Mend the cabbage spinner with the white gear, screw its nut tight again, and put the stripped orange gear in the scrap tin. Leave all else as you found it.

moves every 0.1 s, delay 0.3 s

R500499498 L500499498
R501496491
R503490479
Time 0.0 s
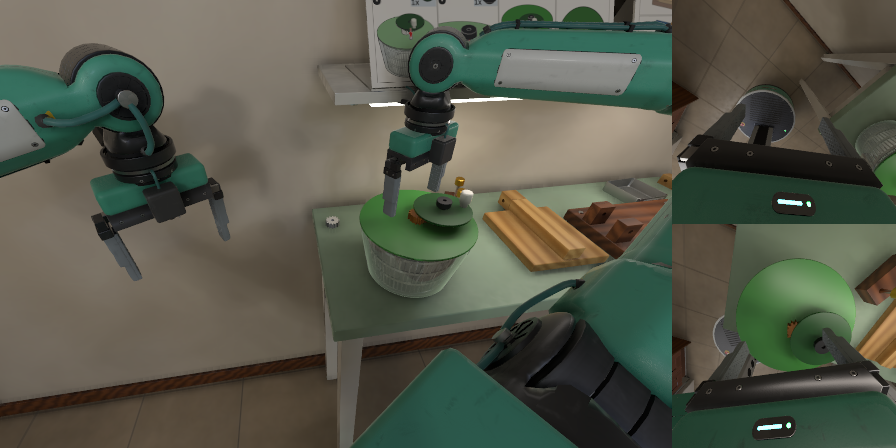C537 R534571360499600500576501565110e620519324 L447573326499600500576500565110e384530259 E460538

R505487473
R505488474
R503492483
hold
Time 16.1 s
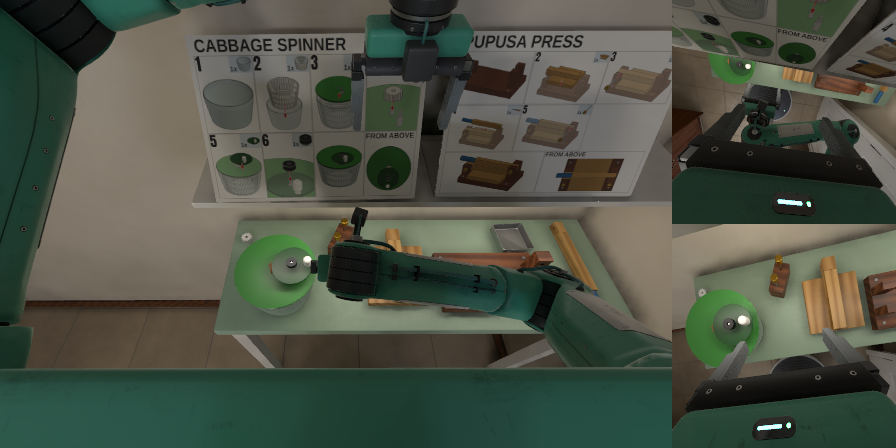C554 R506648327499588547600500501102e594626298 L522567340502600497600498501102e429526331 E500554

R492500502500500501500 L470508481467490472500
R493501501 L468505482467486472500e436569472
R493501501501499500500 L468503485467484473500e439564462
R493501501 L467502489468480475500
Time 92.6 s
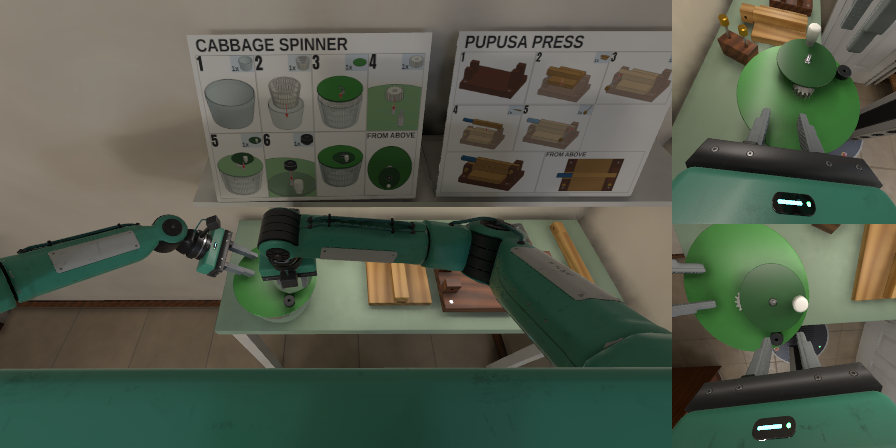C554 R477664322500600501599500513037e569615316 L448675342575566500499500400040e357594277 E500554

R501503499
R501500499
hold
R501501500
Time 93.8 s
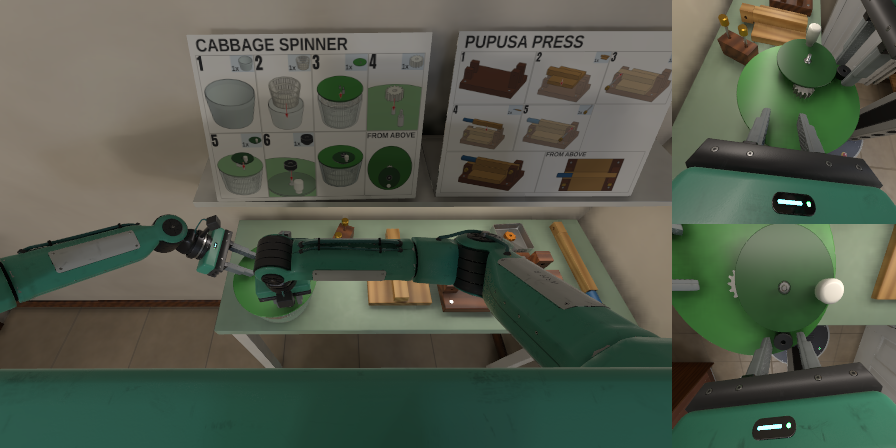C554 R474677318501600500598499518037e566619313 L448675342575566500499500400040e357594277 E500554

hold
R501497499
R502488499
R501476500500499500500
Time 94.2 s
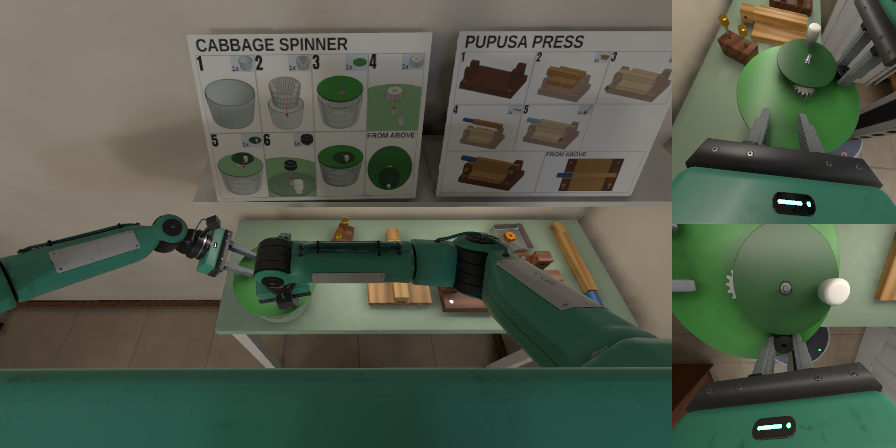C554 R473678318501600501598499518025e565619312 L448675342575566500499500400040e357594277 E500554

R501468502500496500500
R501467506500491500500
R502476514500480500500
R502487523500470499500
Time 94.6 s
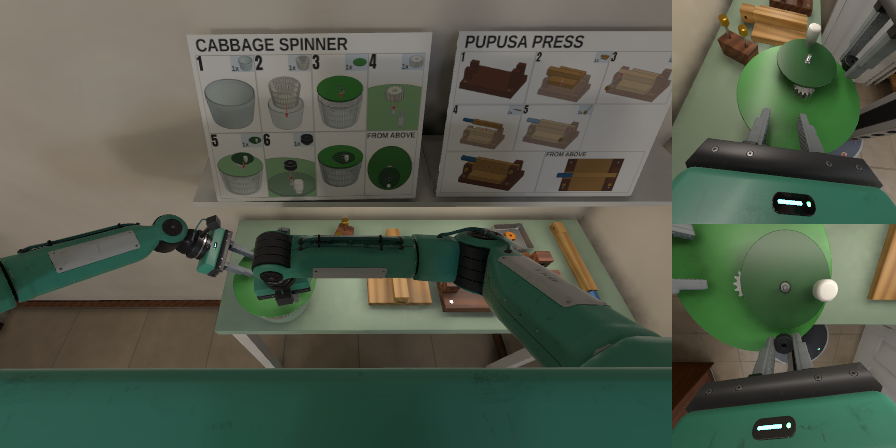C554 R473671318500600501598500520025e566618313 L448675342575566500499500400040e357594277 E500554

R502495528500464499500e499473517
R501499528500463499500
R501500523500470500500
R501499515500479500500
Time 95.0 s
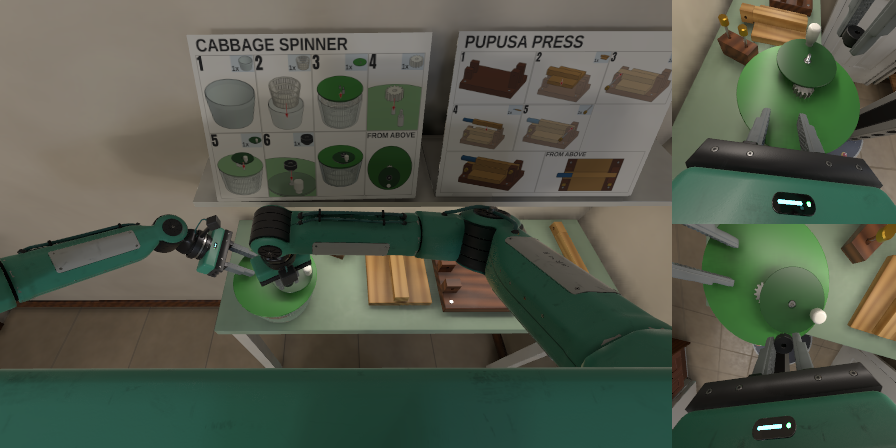C554 R474662326500600501585499553025e566610320 L448675342575566500499500400040e357594277 E500554

R501499508500489500500
R501499502500496500500
hold
hold
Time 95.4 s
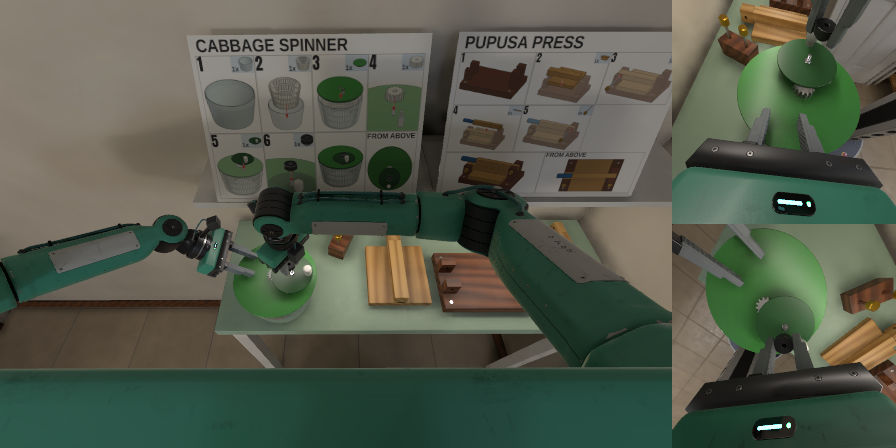C554 R474662335500600500558500582025e566602324 L448675342575566500499500400040e357594277 E500554

hold
Re499511494
R500499499e498523487
Re497527483
R501499500e495526483
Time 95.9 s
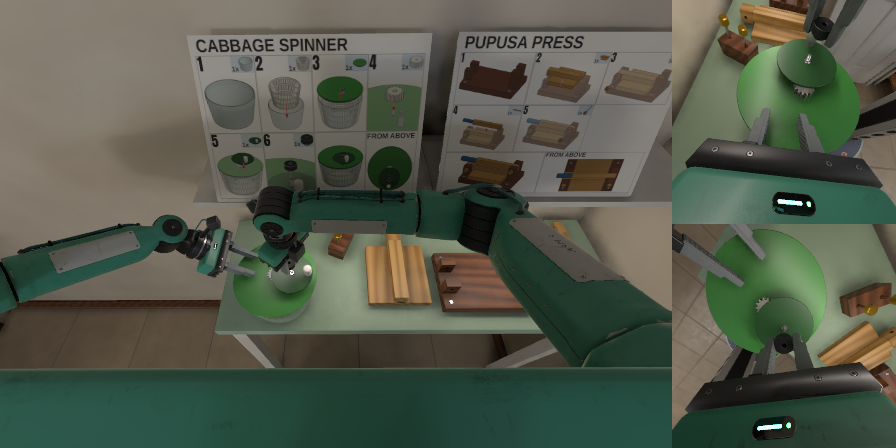C554 R474662335500600500556500583025e566601324 L448675342575566500499500400040e357594277 E500554

R501499500501500500500e496520486
Re497510493
hold
hold
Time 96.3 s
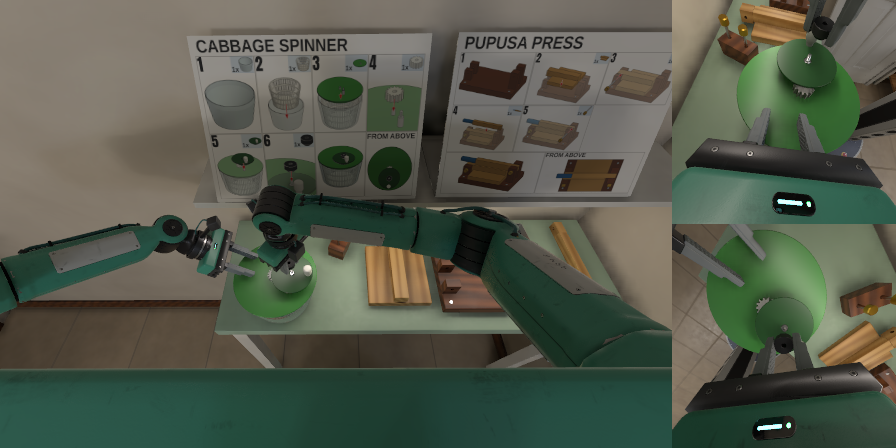C554 R474662335500600500556500583025e565612318 L448675342575566500499500400040e357594277 E500554

R501507500
R501515500
R501516500
R501513500
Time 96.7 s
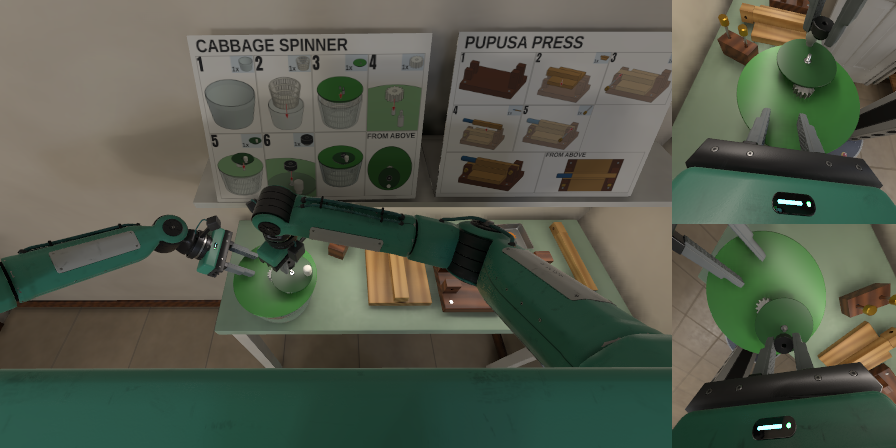C554 R474662335500600501556499583025e564615316 L448675342575566500499500400040e357594277 E500554

R501510499
R501506499
R501502499
hold
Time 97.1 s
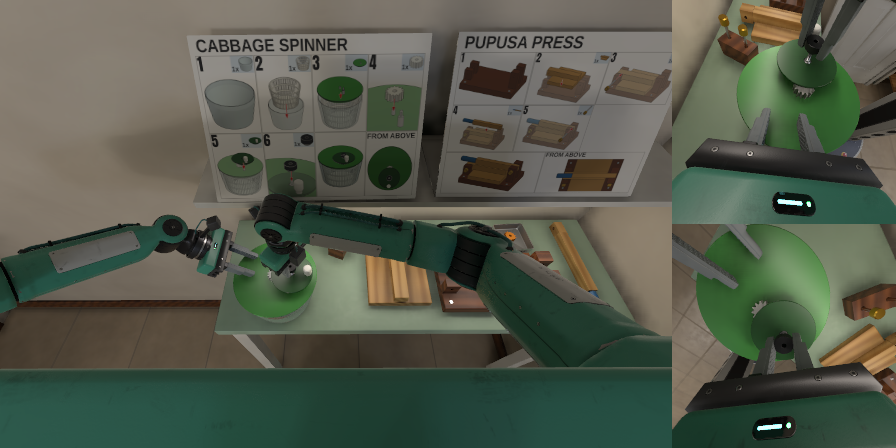C554 R474669336500600500556499583025e564617314 L448675342575566500499500400040e357594277 E500554

R501500499
hold
hold
R501500500
R501501500
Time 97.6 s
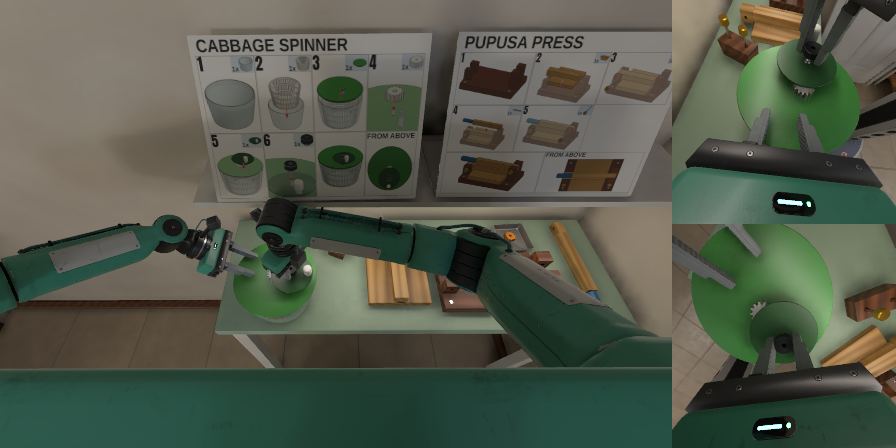C554 R474671335500600501556499583025e564618314 L448675342575566500499500400040e357594277 E500554

R500502499
R500502499500503500500
R501501499500517500500
R501500499500532501500
R501499500500542500500
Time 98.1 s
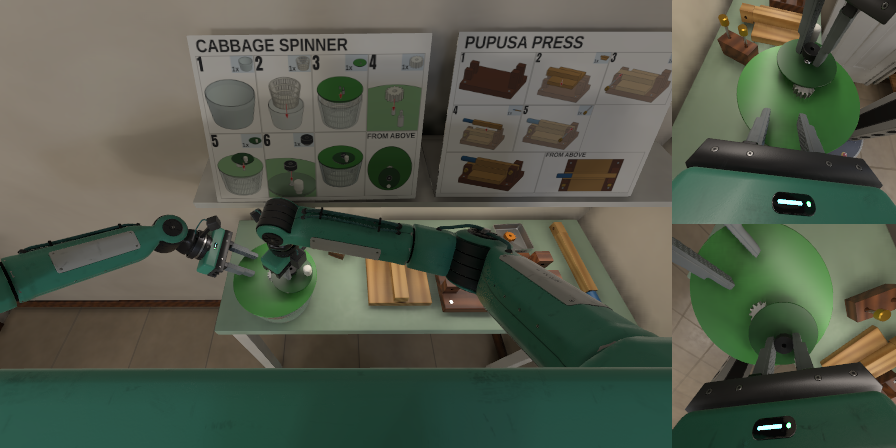C554 R474672336500600501556499583025e564618314 L448675342575566500499500400040e357594277 E500554

R501499500500548500500e493515486
R501499500500550501500
R501499500500551501500
R500498499500551501500e490516482
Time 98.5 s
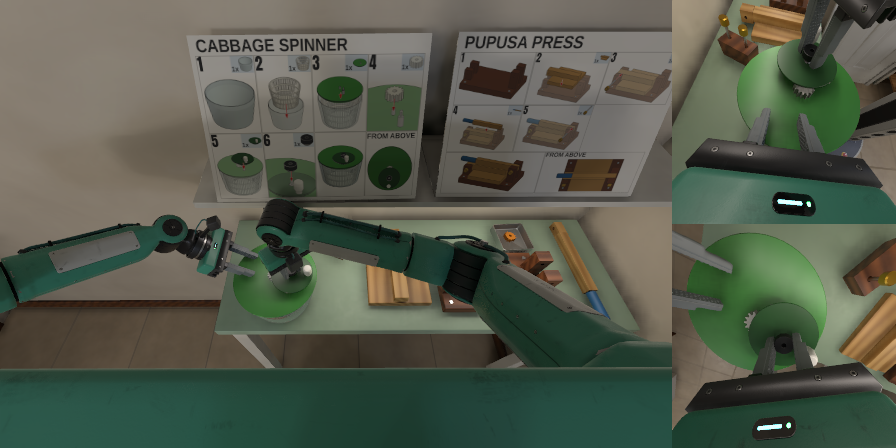C554 R474672335500600500586500552025e562623309 L448675342575566500499500400040e357594277 E500554

R500498499500551502500
R500498499501551502500
R500498499501551502500
R501498499501551502500e486513478
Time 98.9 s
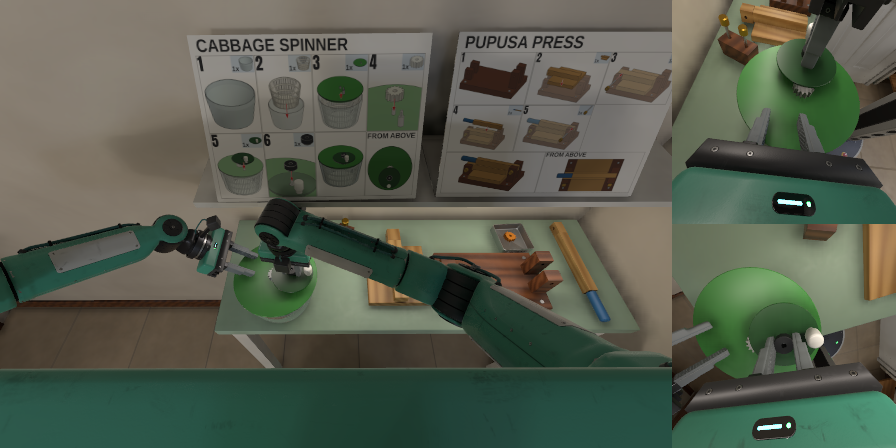C554 R474672335501600500597499477025e559630301 L448675342575566500499500400040e357594277 E500554

R501497500501550502500
R500497500501550503500
R500497500501549502500e483511478
R501497499501537502500
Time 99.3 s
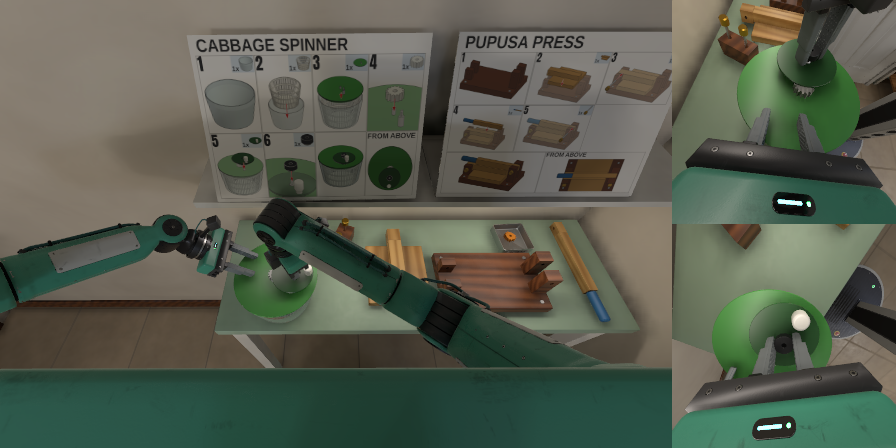C554 R474672335502600500552499415025e553637291 L448675342575566500499500400040e357594277 E500554

R501497500502523502510
R501497500501511501507
hold
hold
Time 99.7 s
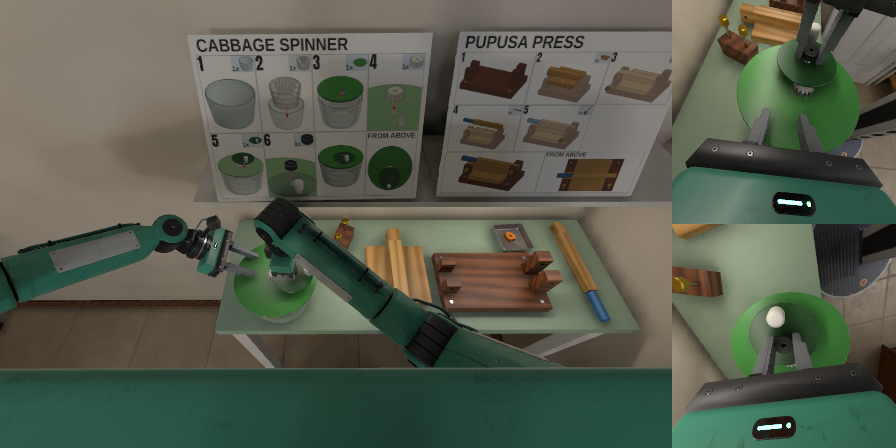C554 R474672335501600499486499401025e546642282 L448675342575566500499500400040e357594277 E500554

R500500499501496500500
R500500499501475500500
R500499499500454499500e519489525
R501499500500445499500
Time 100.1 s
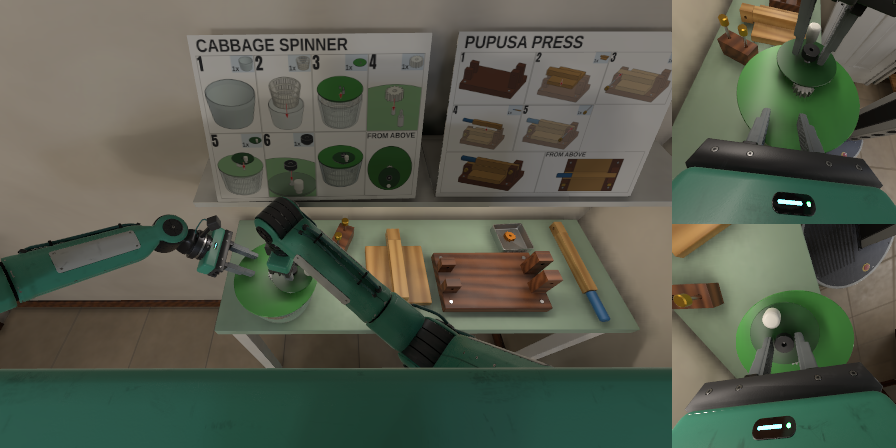C554 R474672335500600500477500403032e544642281 L448675342575566500499500400040e357594278 E500554

R502499500500443499500
R501499499500443499500
R500499499500443499500e516481528
R500499499500443499500
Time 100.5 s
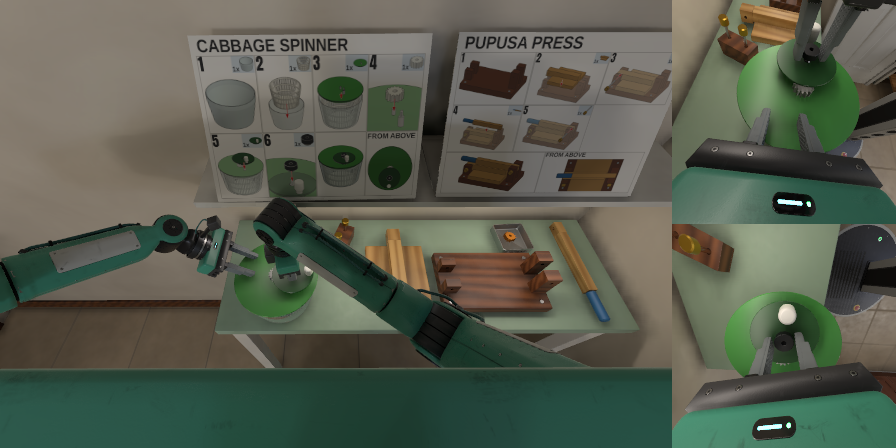C554 R474672335501600501534501406032e551639289 L448675342575566500499500400040e357594278 E500554

R501499499499443499500
R502499499499443499500
R501499499500443499500
R501499499500444499500e508478522
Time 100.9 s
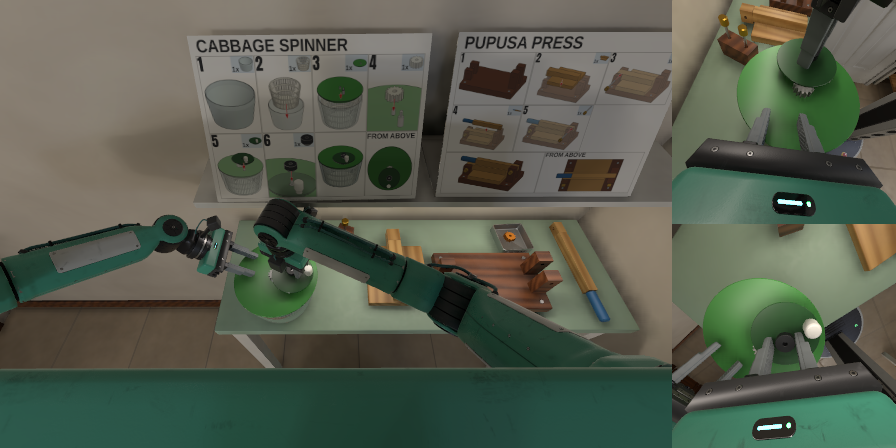C554 R474672335501600502594500466032e558631300 L448675342575566500499500400040e357594277 E500554

R501499499499444499500
R501499500499443499500
R501499500500443499500
R501499499500444499500
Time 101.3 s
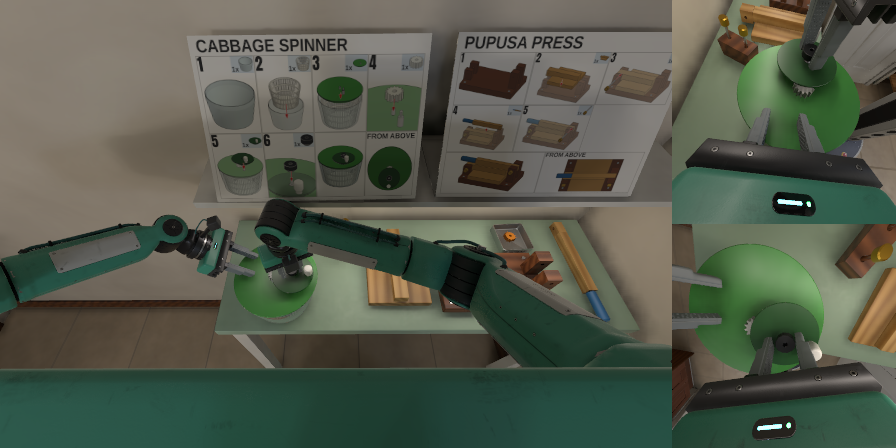C554 R474671335500600501586499550032e563622310 L448675342575566500499500400040e357594277 E500554

R501499499500443499500
R501499499500443500500
R501499499500447500500
R502499499500468499500
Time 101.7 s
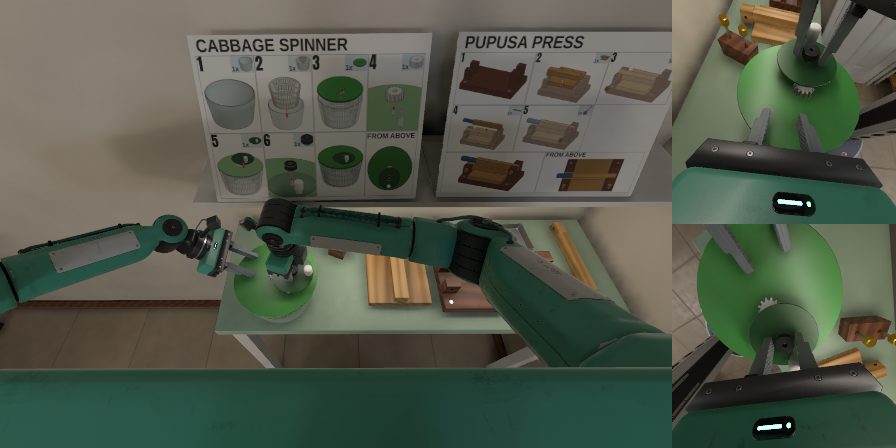C554 R474671336501600501517499598032e564613317 L448675342575566500499500400040e357594277 E500554

R501499499500489499500
hold
R501499500
hold
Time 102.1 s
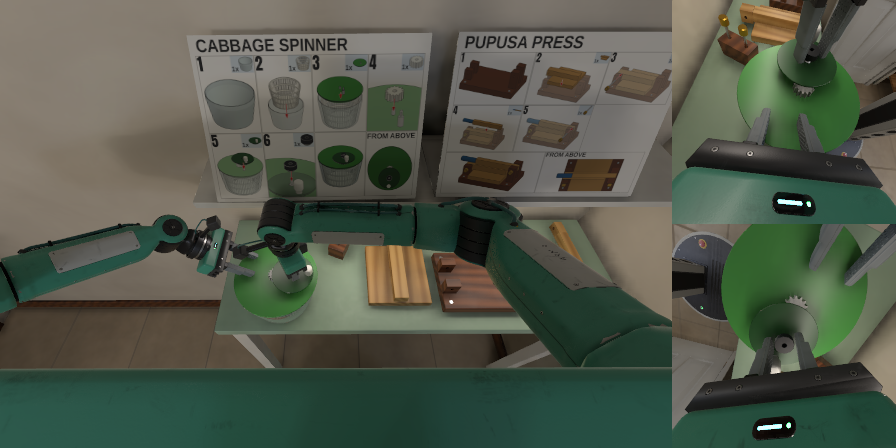C554 R474671336500600501449499586032e565606322 L448675342575566500499500400040e357594277 E500554

R502499500
R502499500500500501468
hold
hold
hold
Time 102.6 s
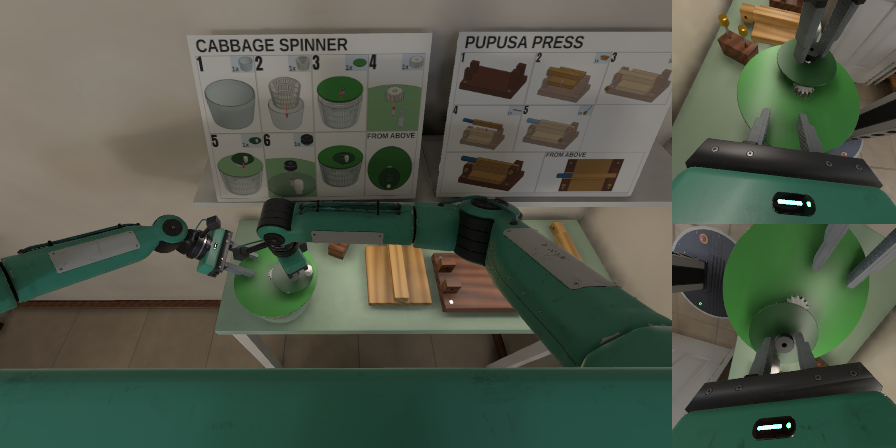C554 R474671336501600501447500585032e565606322 L448675342575566500499500400040e357594277 E500554

R501499499500503500500
R501499499500518500500e499503498
R501499499500535501500
R501499499500547501500
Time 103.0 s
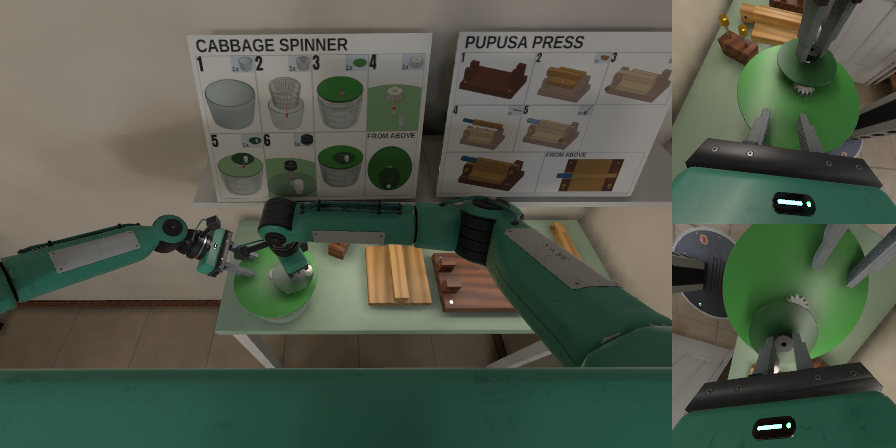C554 R474671336500600501447499585025e565606322 L448675342575566500499500400040e357594277 E500554

R500498499500553501500
R500498500500556502500e497518487
R500498500500556502500
R500498500500556502500
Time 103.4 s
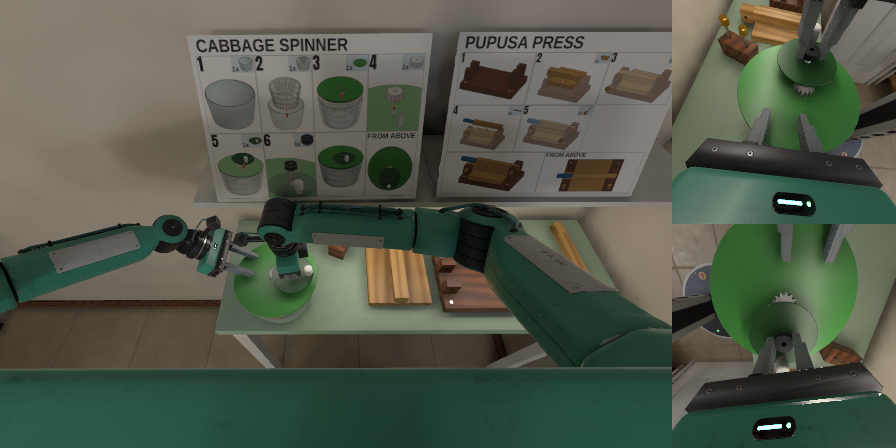C554 R475671336501600501492499600025e565610319 L448675342575566500499500400040e357594277 E500554

R500498499501556502500
R500498499501556502500e495519483
R500498499501556502500
R500497500501557502500
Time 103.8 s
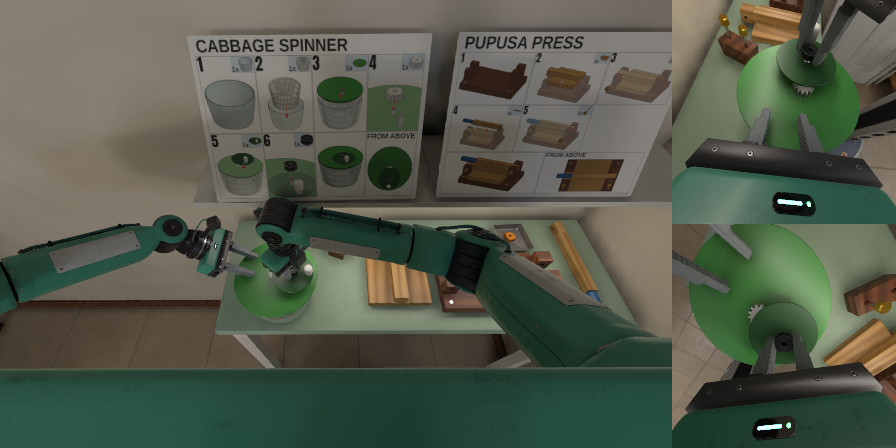C554 R474671336501600500570499571025e563619312 L448675342575566500499500400040e357594277 E500554

R500497500501557502500e490519480
R500497499501556502500
R500497499501556503500
R500497500501556503500e486516476
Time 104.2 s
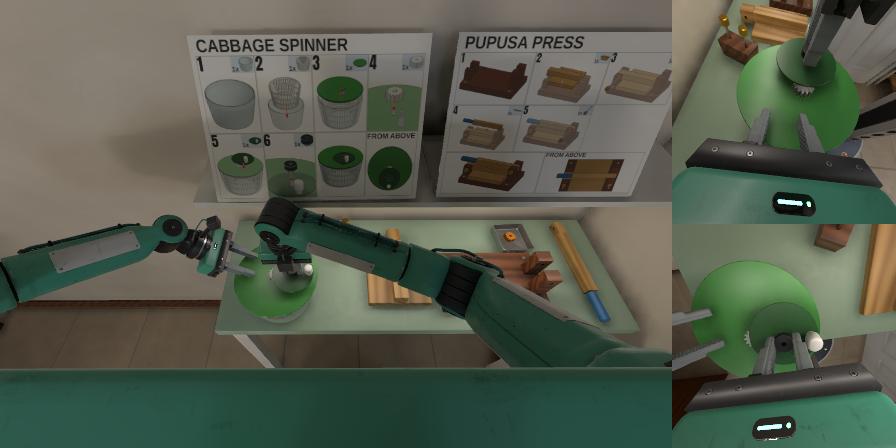C554 R474671335502600500600498493025e560628304 L448675342575566500499500400040e357594277 E500554

R500497500501556502500
R501497499501556502500
R501497499501553502500e482512475
R501496499501540501500
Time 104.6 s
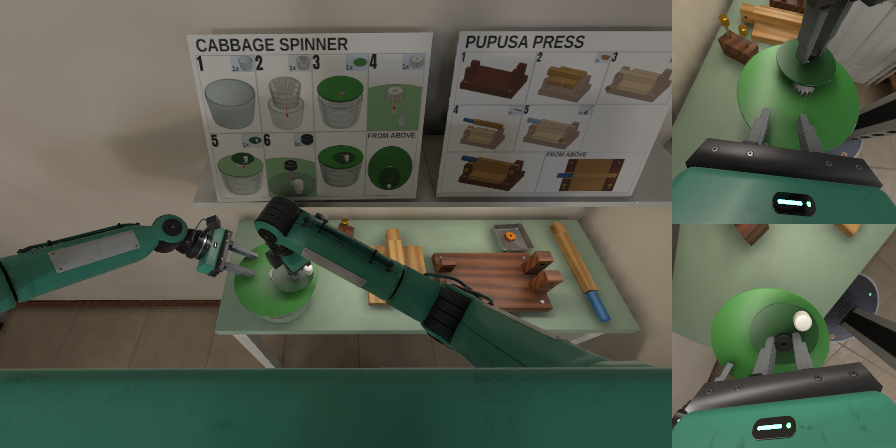C554 R474671335501600499559499420025e554636293 L448675342575566500499500400040e357594277 E500554

R501497499501525501510
R501497499501513501507
hold
hold
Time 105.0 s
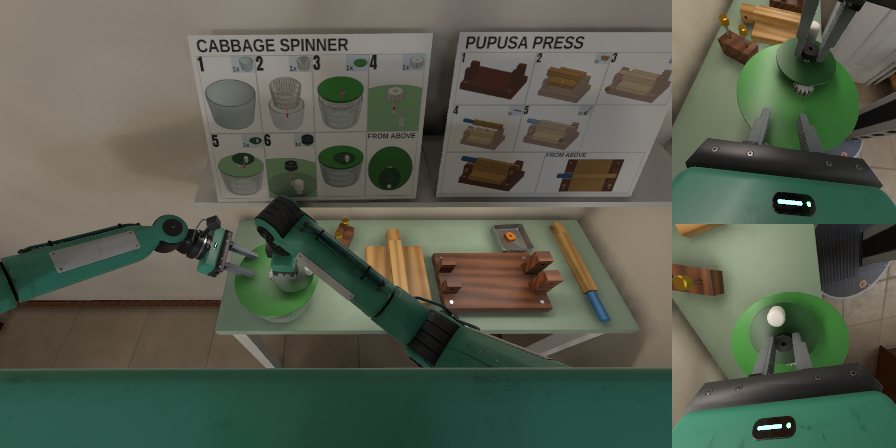C554 R475672335501600499488499401025e547641283 L448675342575566500499500400040e357594277 E500554

R500500500501495500500
R500500500501475500500e511494515
R501500499500454499500
R501500499500445499500
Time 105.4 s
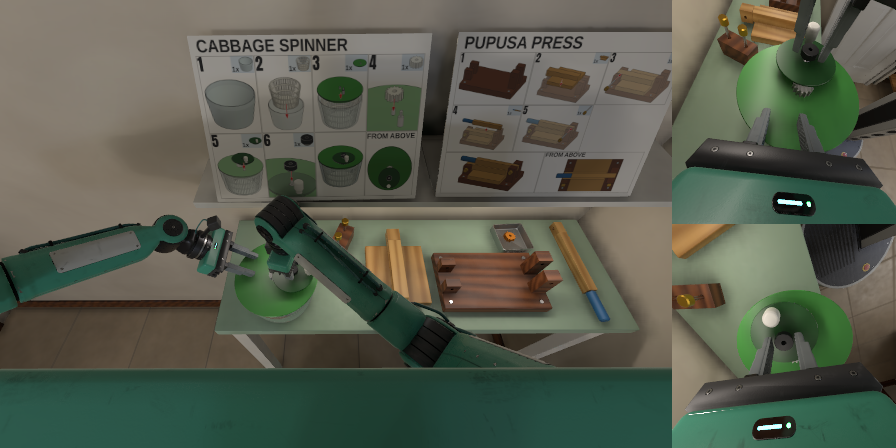C554 R474671335500600500477500403032e545642281 L448675342575566500499500400040e357594278 E500554

R501500499500443499500e520484529
R501500499500443499500
R501499500500443499500
R501499499499443499500
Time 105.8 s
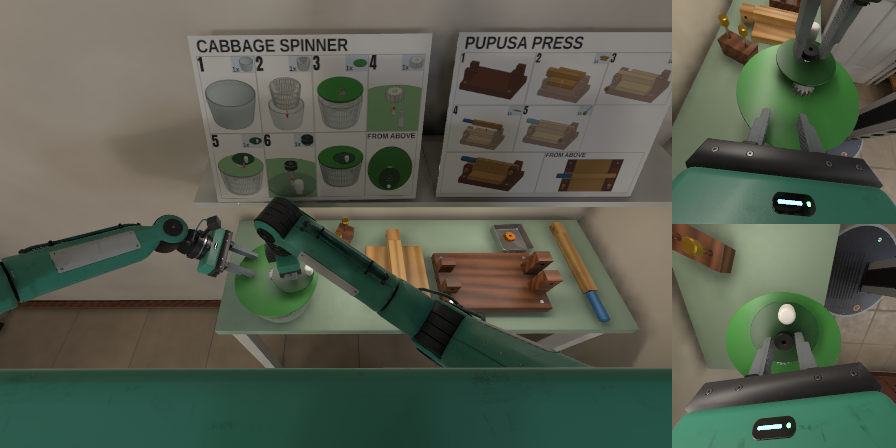C554 R474671336500600501534501406032e552638289 L448675342575566500499500400040e357594278 E500554

R501500499499443499500
R501500499500443499500e511478525
R501499499500443499500
R501499500500443499500
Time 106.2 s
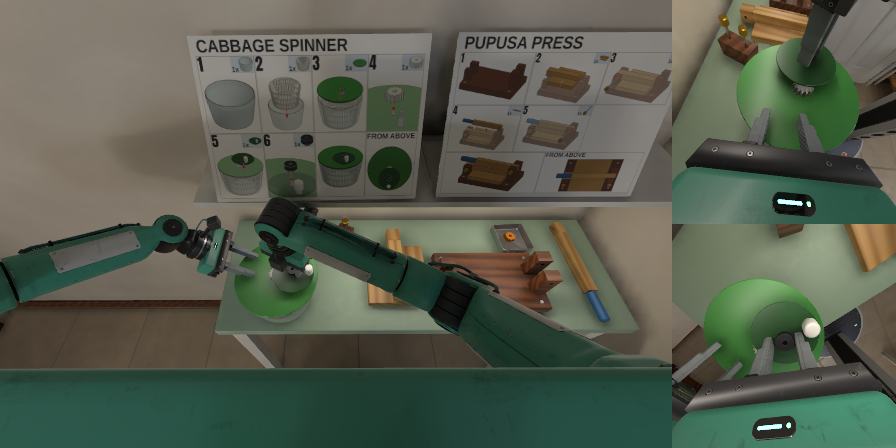C554 R474671336501600501594500466032e559631301 L448675342575566500499500400040e357594277 E500554

R501500499499444499500
R501500499499444499500
R501499499500443499500
R501499500500443499500
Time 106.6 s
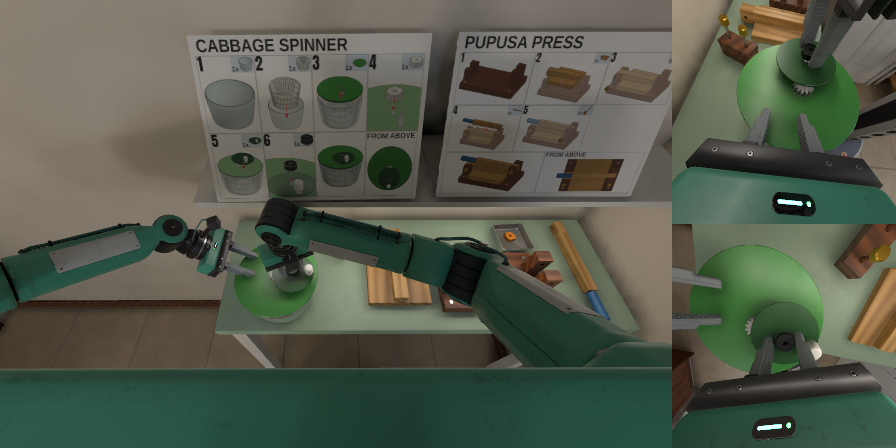C554 R474671336501600501586499550032e563621310 L448675342575566500499500400040e357594277 E500554

R501499500500443499500
R501500499500444500500
R501500499500448500500
R502499499500467499500e499486509
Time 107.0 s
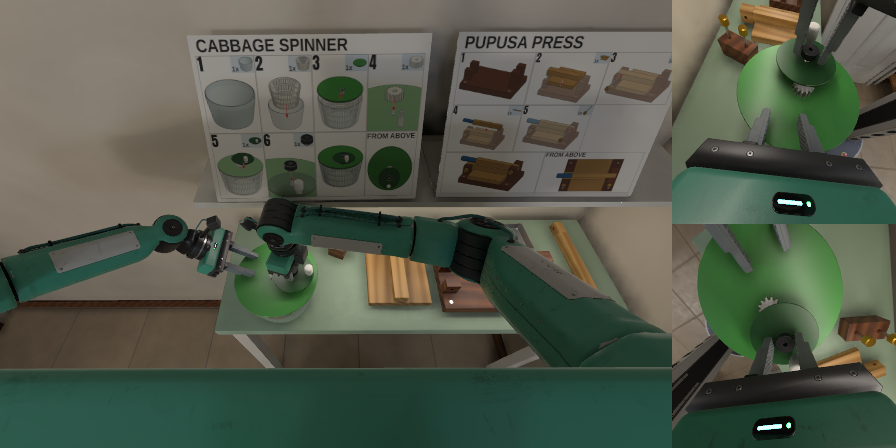C554 R474671336501600501517499599032e565613318 L448675342575566500499500400040e357594277 E500554

hold
hold
hold
R501499500
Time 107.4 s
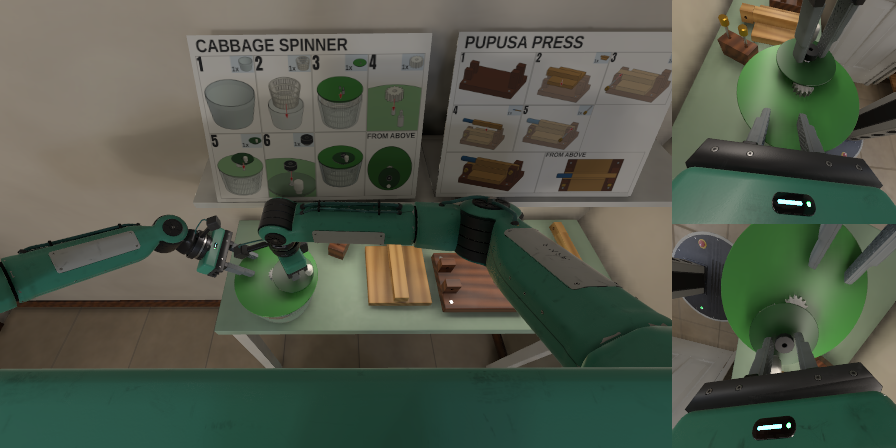C554 R474671336500600501449500586032e565605322 L448675342575566500499500400040e357594277 E500554

R502499501500500500468
hold
hold
hold
R501500499500503500500
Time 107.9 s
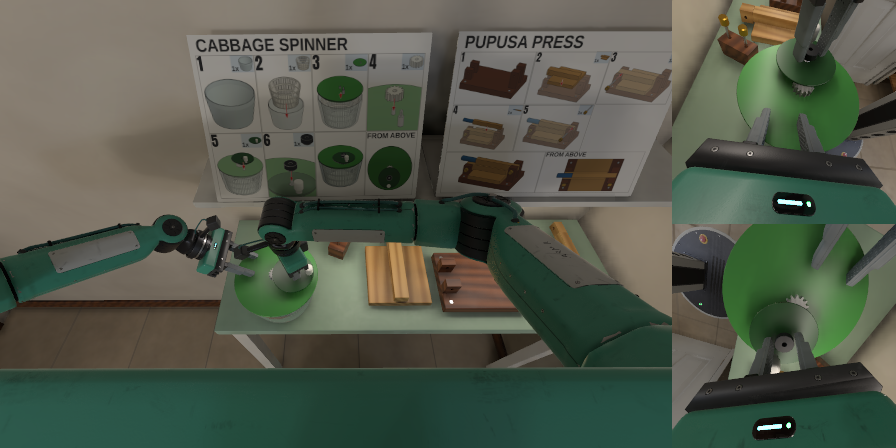C554 R475671336501600501448500585028e565605323 L448675342575566500499500400040e357594277 E500554

R501500499500518501500
R501499499500535501500
R500499499500547501500
R500499499500553502500
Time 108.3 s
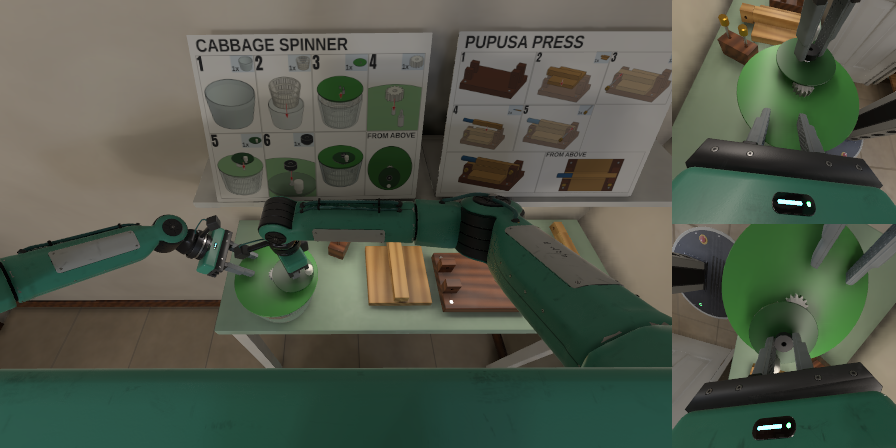C554 R475671336501600501449500586025e565605322 L448675342575566500499500400040e357594277 E500554

R500499499500555502500e498518487
R500499499500556502500
R500499500500556502500
R500498500500557502500
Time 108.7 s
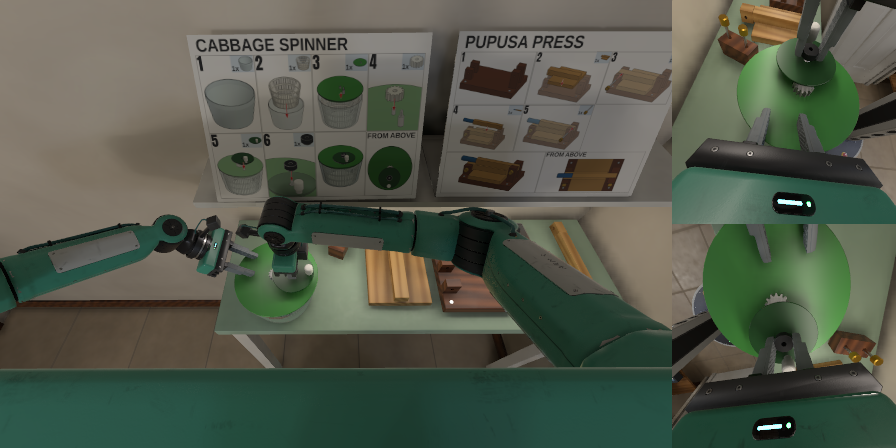C554 R475671336501600500513499599025e565612318 L448675342575566500499500400040e357594277 E500554

R499498500501557502500e494519483
R499498499501556502500
R500498499501556503500
R500498499501556503500e491519480
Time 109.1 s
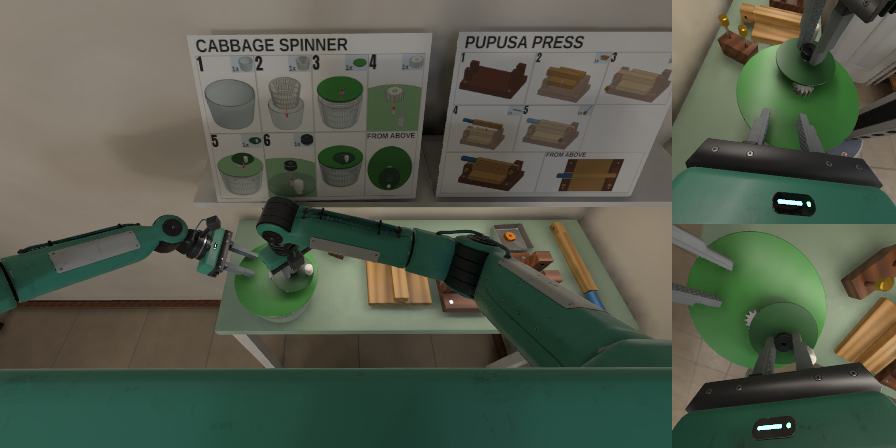C554 R475671336501600500584499554025e563621311 L448675342575566500499500400040e357594277 E500554

R499498499501556502500
R500497500501556502500
R500497500501556503500e486517476
R500497499501556502500
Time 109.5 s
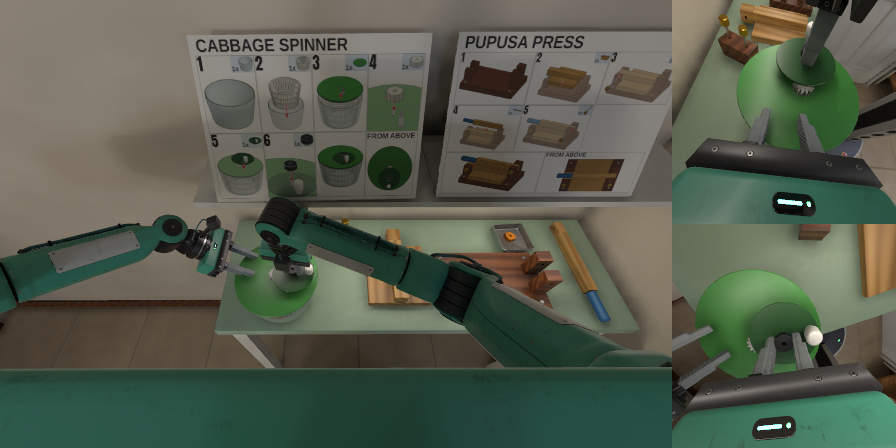C554 R475671336501600500596499472025e560630302 L448675342575566500499500400040e357594277 E500554

R500497499501556502500
R500497499502554502500e482512475
R500497499501541501500
R500497500501525501510
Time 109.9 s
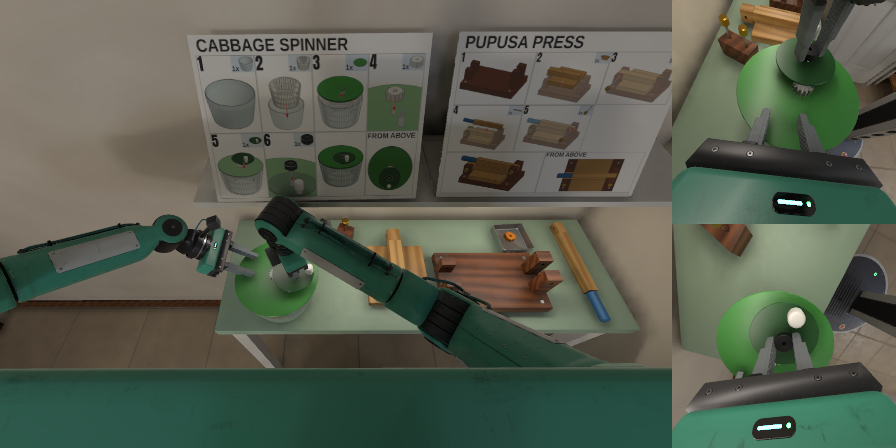C554 R475671335501600499541499409025e553637291 L448675342575566500499500400040e357594277 E500554

R500497500502512501507
hold
hold
hold
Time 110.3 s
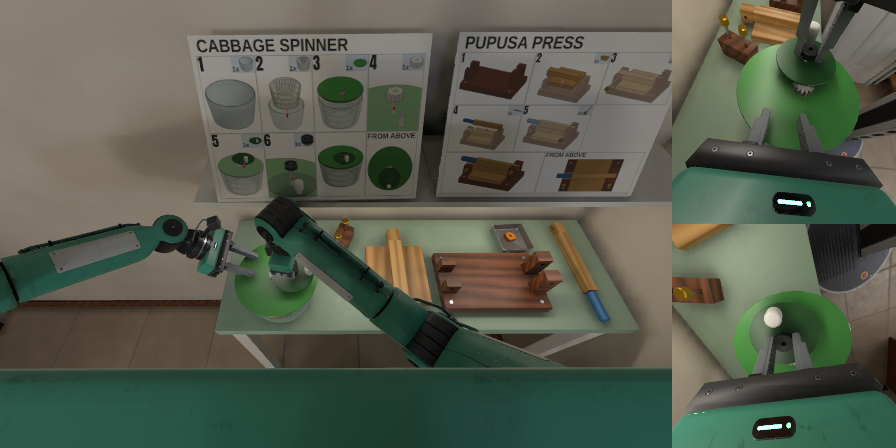C554 R474672335501600499480500402025e546641282 L448675342575566500499500400040e357594277 E500554

hold
R501500499500496500500
R501501499500476500500
R501500499500454499500e519490525
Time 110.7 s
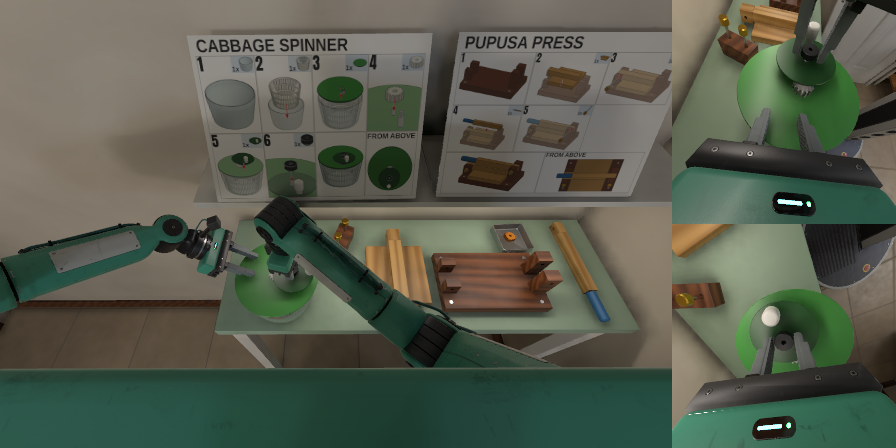C554 R474671336500600500477500403032e546642282 L448675342575566500499500400040e357594277 E500554

R502500500500445499500
R502500500500443499500
R501500499500443500500e518482527
R500499498500443499500
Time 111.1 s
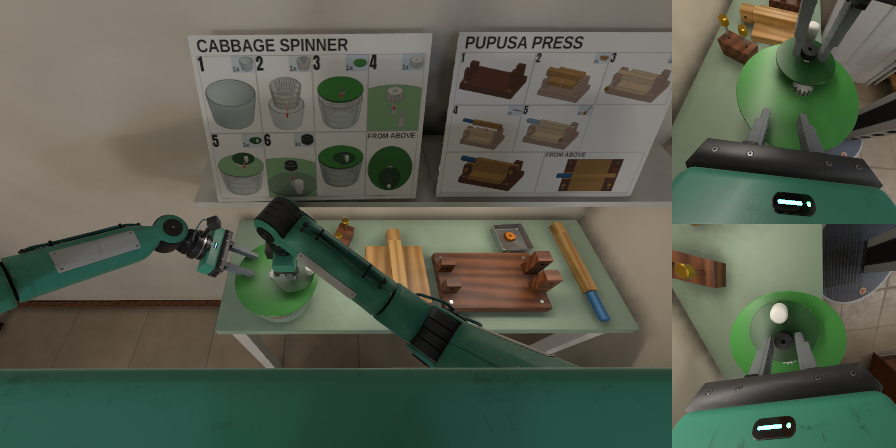C554 R474671336501600501513501401032e550639288 L448675343575566500499500400040e357594278 E500554

R501499499500443499500
R501500499499444499500
R501500500499444499500
R501499500500443499500e509478523
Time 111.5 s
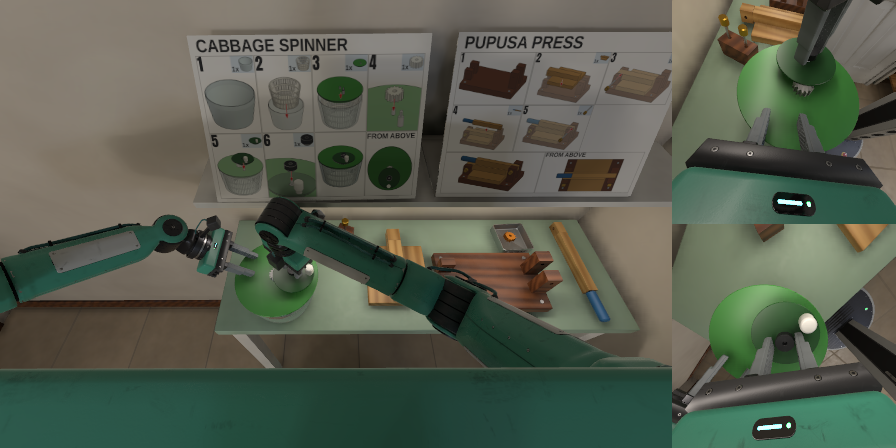C554 R474671336501600501585500447032e558632299 L448675342575566500499500400040e357594277 E500554

R501499499500443499500
R501499499499444499500
R502500500499444499500
R502500500500443499500
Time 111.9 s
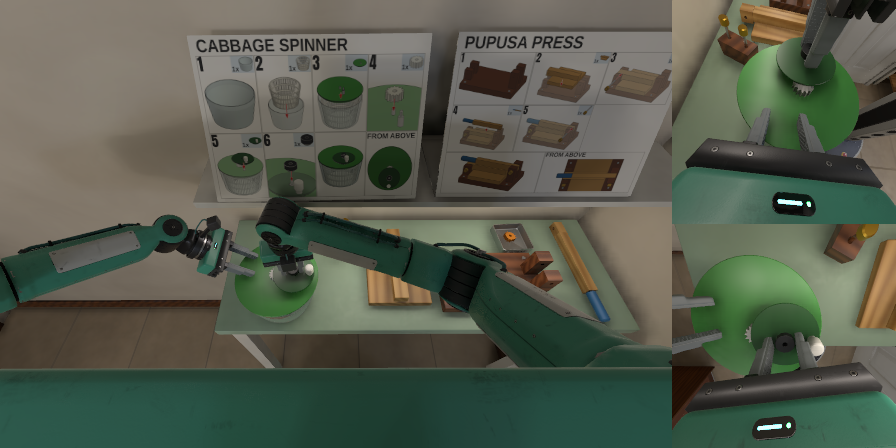C554 R474671336501600501595499530032e563623309 L448675342575566500499500400040e357594277 E500554

R501500499500443500500
R501499499500444500500e501478515
R501499499500443499500
R501499500500447499500
